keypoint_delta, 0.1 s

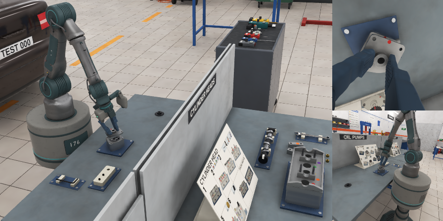R -297 968 1666, 20 97 17, 75 -26 61, 26. Base. Camera 1076, -2 46 89, 100 4 0

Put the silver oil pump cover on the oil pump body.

R500505500519493515479507483 B500500500
